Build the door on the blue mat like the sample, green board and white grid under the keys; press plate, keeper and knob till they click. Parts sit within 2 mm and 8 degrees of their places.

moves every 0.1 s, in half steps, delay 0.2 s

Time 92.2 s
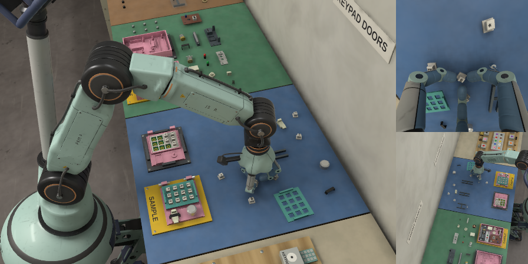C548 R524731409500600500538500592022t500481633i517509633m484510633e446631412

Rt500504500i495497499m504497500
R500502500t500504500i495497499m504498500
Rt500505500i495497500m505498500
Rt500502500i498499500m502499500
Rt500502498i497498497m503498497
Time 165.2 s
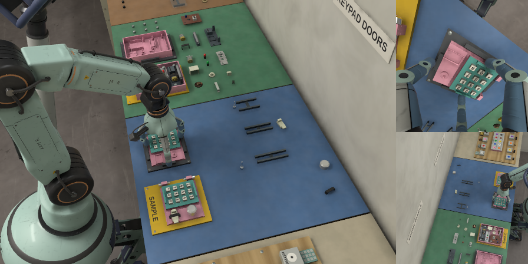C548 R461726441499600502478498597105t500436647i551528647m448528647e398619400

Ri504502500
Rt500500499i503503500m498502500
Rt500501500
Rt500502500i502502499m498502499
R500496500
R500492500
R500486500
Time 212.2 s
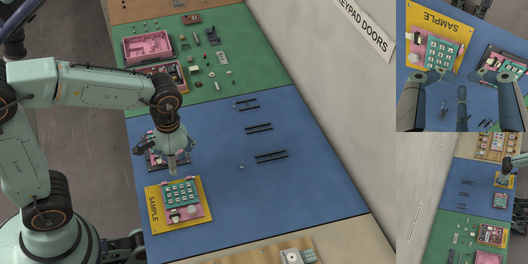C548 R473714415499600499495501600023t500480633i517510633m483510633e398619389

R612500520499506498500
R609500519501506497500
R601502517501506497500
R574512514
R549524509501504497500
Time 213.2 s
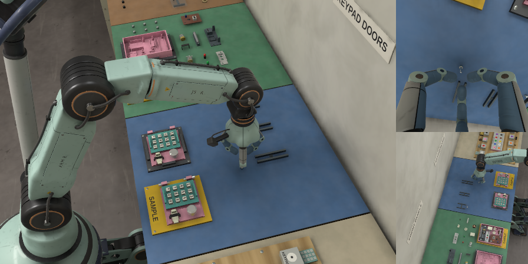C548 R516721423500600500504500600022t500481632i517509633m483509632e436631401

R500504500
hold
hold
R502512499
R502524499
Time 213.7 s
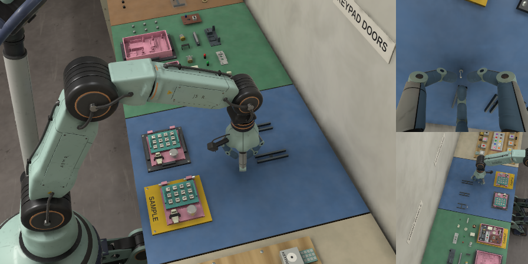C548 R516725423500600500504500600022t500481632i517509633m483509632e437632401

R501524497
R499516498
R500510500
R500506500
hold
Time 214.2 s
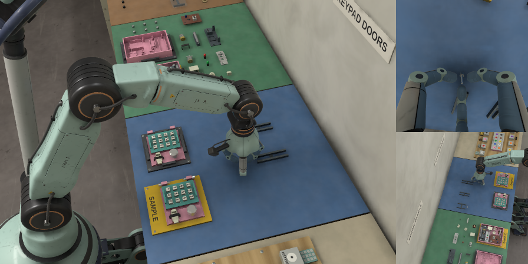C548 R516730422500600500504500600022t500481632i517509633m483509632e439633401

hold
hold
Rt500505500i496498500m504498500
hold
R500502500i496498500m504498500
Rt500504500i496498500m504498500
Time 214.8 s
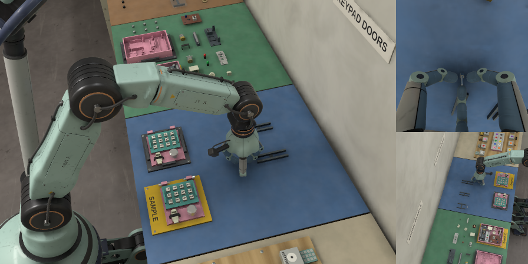C548 R516730422500600500504500600018t500484633i515508633m485508632e439633401

Rt500504500i496498500m504498500
Rt500504500i496497500m504498500
Rt500504500i496497500m504498500
Rt500504500i495497500m504498500
Rt500505500i495498500m504498500
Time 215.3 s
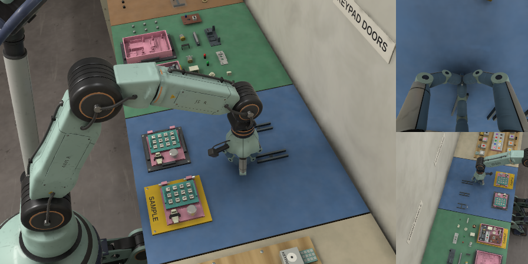C548 R516730422500600500504500600005t500490632i509505633m491505632e439633401

Rt500501499i498499498m501499499
Rt500502497i496498495m504498496
Rt500504496i493496494m507496494
R500494500i493496494
R500484500i493496495
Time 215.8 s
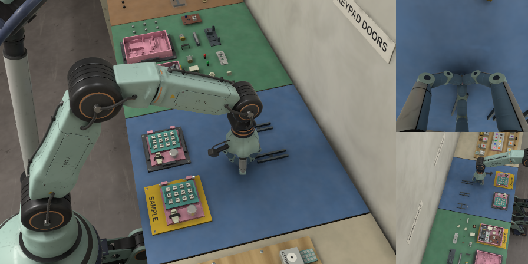C548 R516730422500600500504500600000t500492632i507504632m493504632e439633401

R500474500
R500466500
R499464503497498499500
R497470504491498500500
R495482507482498501500
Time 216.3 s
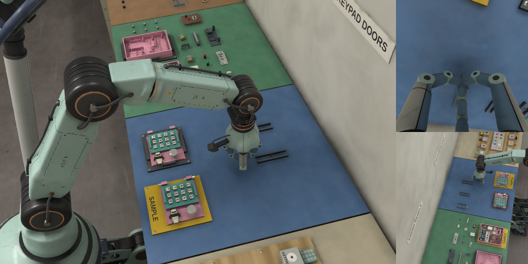C548 R516724422500600500504500600000t500492632i507504632m493504632e437632401

R492494511470498500500
R490502515459496500500
R489502518454496500500
R489502518452496500500
R488502516454496500500
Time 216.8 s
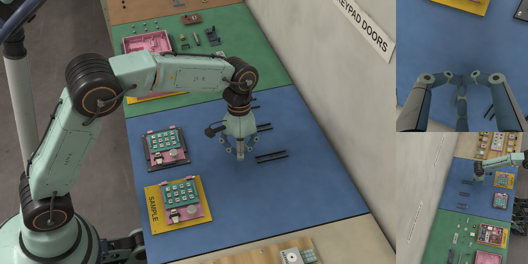C548 R514721424500597474501526597000t500492632i507504632m493504632e438633405

R490508515459496500500
R492518511469498501500
R495528507480498502500
R498536501491500500500
R498538501497500499500
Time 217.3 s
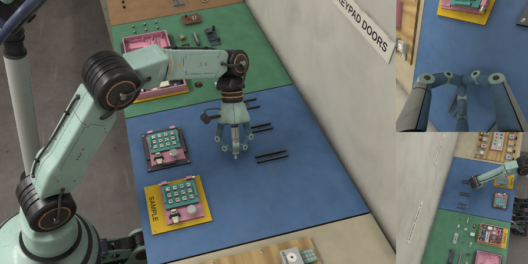C548 R512723427501581442498558581000t500492632i507504632m493504632e444640416

R500532500
R500520500
R500508500500500500500
hold
R500500500
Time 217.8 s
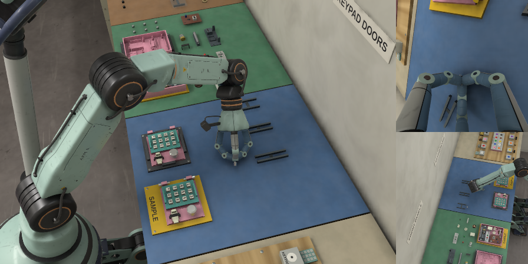C548 R512730427502580440498560580000t500492632i507504632m493504632e446643419

hold
Rt500502499i497498498m503498498
Rt500500501i499500500m501500500
Rt500498500i502501500m498501500
Rt500496500i504502500m496502500
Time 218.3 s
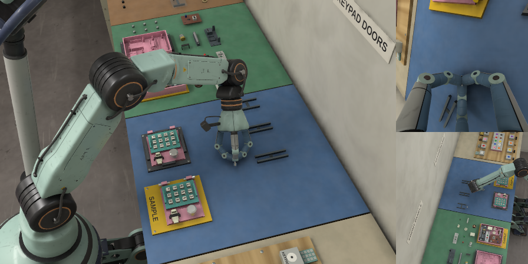C548 R512730427502580440498560580000t500492632i507504632m493504632e446643419

Rt500490500i509505500m492505500
Ri508505500m493504500
Ri505503500
Rt500499500
hold
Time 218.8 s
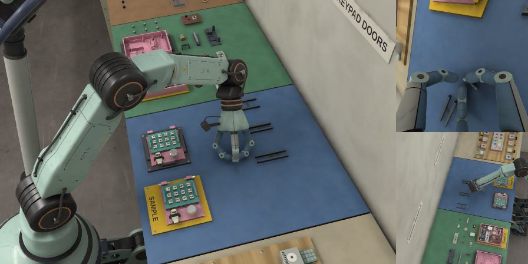C548 R512730427502580440498560580019t500483633i515508633m485509632e446643419

R500496500
R500496500503500501500
R500498500509500500500
R500498500519500501500
R499496498531500501500
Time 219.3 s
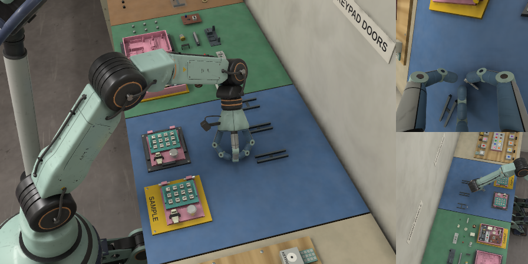C548 R512730427501581441498559581020t500482632i516509633m484509632e446643419

R501498497539500501500
R501498497548500500500
R499498498551500501500
R501496497547500501500
R502498499539500501500
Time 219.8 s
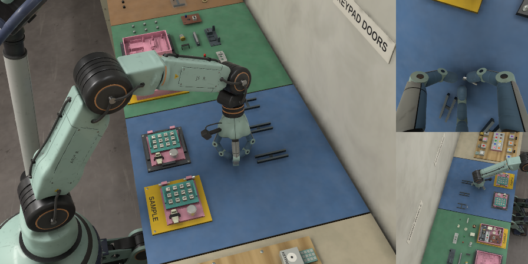C548 R512730428501596472497528596020t500482632i516509633m484509632e441636410

R502500499530500500500
R502498499519500501500
R499500498
R500502500
hold
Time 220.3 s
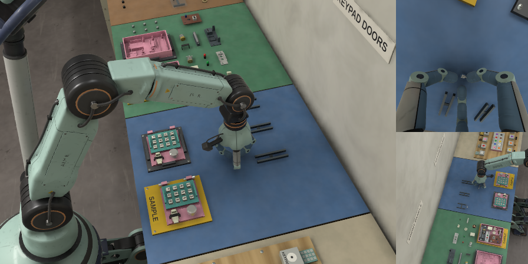C548 R512730428500600500497500600020t500482632i516509633m484509632e437632403

hold
hold
R499502503502492499500
R499506503502484499500
R499510503500486500500
R499514503498490501500
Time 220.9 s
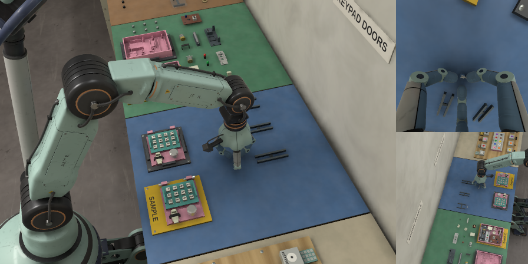C548 R512730429500600500493500600020t500482632i516509633m484509632e437632402

R500514500
R500512500
R500508500
R500504500
R500502500
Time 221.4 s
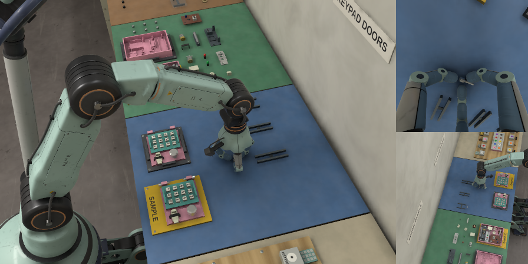C548 R512734429500600500487500599020t500482632i516509633m484509632e438633403

hold
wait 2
Rt500505500i496498500m504498500
hold
Rt500505500i496498500
Rt500504500i495498500m504498500
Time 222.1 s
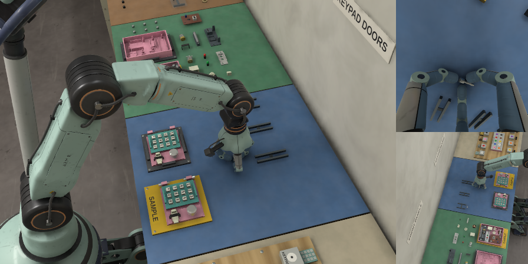C548 R512734429500600500487500599016t500485633i514508633m486508632e438633403

Rt500504500i496498500m504498500
Rt500504500i496497500m504498500
Rt500500499i499499499m500499500
Rt500501498i497498497m502498498
Rt500504497i494497495m505497496
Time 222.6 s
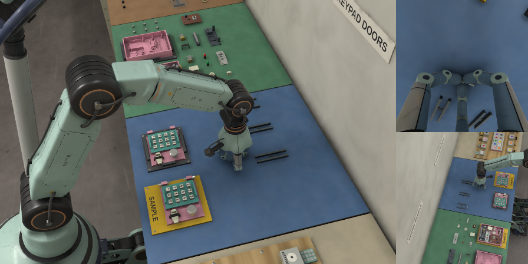C548 R512734429500600500487500599006t500490633i510506634m490506633e438633403

Rt500505497i493496495m507496495
R500496500
R500486500m506497496
R498472501
R498458501
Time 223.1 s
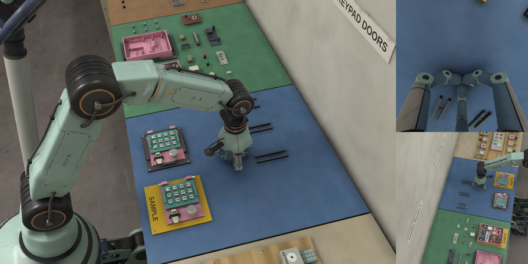C548 R512733429500600500487500599005t500490632i509505632m490505632e438633403

R487454505502508499500
R467454511501518497500
R440466520501534497500
R415480529503550496500
R398492534503558498500
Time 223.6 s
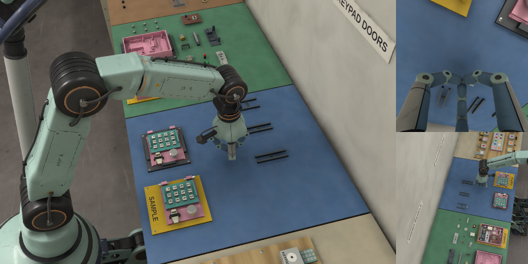C548 R507722431502600500497500600005t500490632i509505632m490505632e432629401

R388496537503562498500
R386500538505566497500
R386500538505566497500
R387500540506566499500
R384500542508568498500
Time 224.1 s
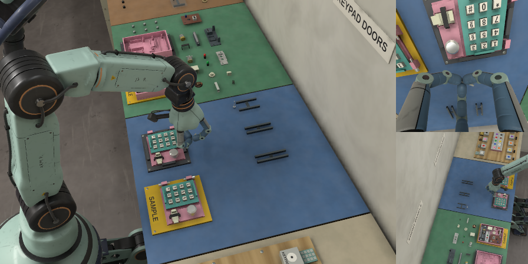C548 R478721440507600501551495586005t500490632i509505632m490505632e412621394

R386500538508566498500
R388500537509564500500
R400506535509556500500
R422516528507544501500
R447528520505530502500
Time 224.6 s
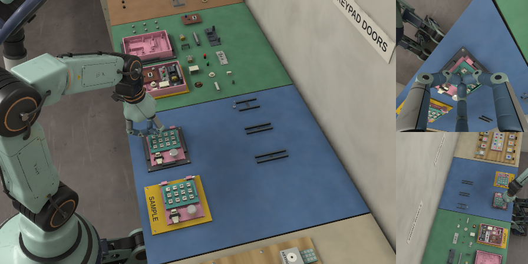C548 R448721451512599502591488541005t500490632i509505632m490505632e404620382

R474538510503516501500
R490538503501506502500
R497530502
R498520501
R500508500500500500500
